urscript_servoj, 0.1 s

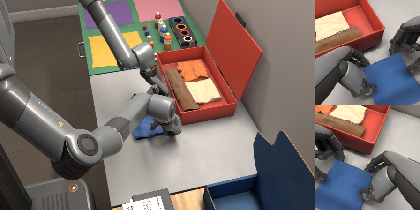R joints 36 42 -66 88 52 -49 67, 537 -91 31, -39 38 -84, 90 -4 -43, 26, tips 16 17 124, 26 75 125, 6 43 75, -13 40 66. L joints 62 36 -99 82 65 -32 82, 539 11 30, -42 -36 -83, -90 5 44, 26, tips 17 -17 124, 26 -75 125, 6 -44 75, -13 -40 67. Torso joints 792. Base. Camera 300 -844 971, 20 67 -72, 96 -28 1
servoj([0.6321, 0.7260, -1.1480, 1.5286, 0.9146, -0.8609, 1.1607]) # right
rq_move(187) # right
set_thumb([0.016, 0.017, 0.124]) # right
set_index([0.026, 0.075, 0.125]) # right
set_middle([0.006, 0.043, 0.075]) # right
set_ring([-0.013, 0.040, 0.066]) # right
servoj([1.0907, 0.6205, -1.7362, 1.4397, 1.1323, -0.5643, 1.4261]) # left
rq_move(186) # left
set_thumb([0.017, -0.017, 0.124]) # left
set_index([0.026, -0.075, 0.125]) # left
set_middle([0.006, -0.044, 0.075]) # left
set_ring([-0.013, -0.040, 0.067]) # left
set_torso([0.792])
set_base([0.000, 0.000, 0.0000])

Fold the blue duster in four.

servoj([0.6326, 0.7274, -1.1472, 1.5309, 0.9152, -0.8626, 1.1612]) # right
rq_move(186) # right
set_thumb([0.017, 0.017, 0.124]) # right
servoj([1.0930, 0.6242, -1.7346, 1.4456, 1.1326, -0.5673, 1.4272]) # left
set_index([0.026, -0.076, 0.125]) # left
set_ring([-0.013, -0.041, 0.067]) # left
set_base([0.000, 0.000, 0.0003])
